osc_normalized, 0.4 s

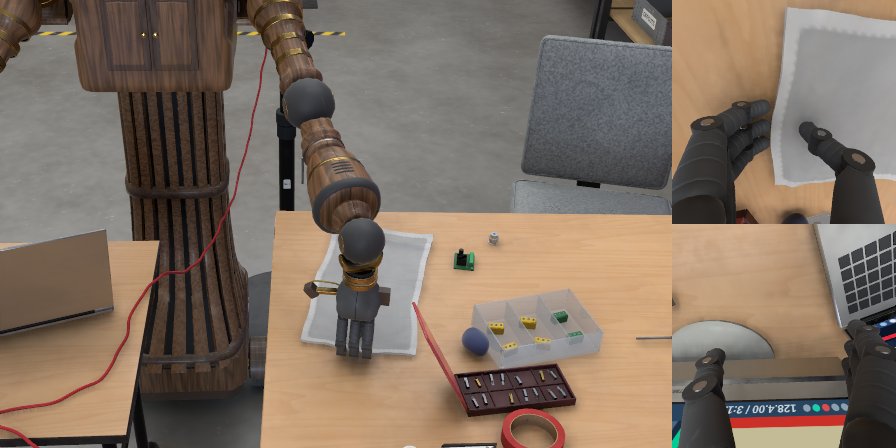R 660 -452 115, 0 0 -100, 0 100 0, 126, tips 0 -75 145, 23 74 147, 0 74 147, -23 74 147. L 695 395 19, -8 2 -100, -97 23 8, 31, tips 0 26 145, 23 -23 146, 0 -23 146, -23 -23 146. Camera 1901 248 1085, -83 7 -56, 7 100 3

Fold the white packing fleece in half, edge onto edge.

[0.000, 0.000, 0.000, 0.000, 0.000, 0.000, -1.00, 0.000, 0.000, 0.000, 0.000, 0.000, 0.000, 0.000, 0.000, 0.000, 0.000, 0.000, 0.000, 0.000, 0.000, 0.000, 0.000, 0.000, 0.000, 0.65, 0.000, -0.030, -0.005, 0.000, 0.028, -0.002, 0.000, 0.029, -0.002, 0.000, 0.035, -0.002]
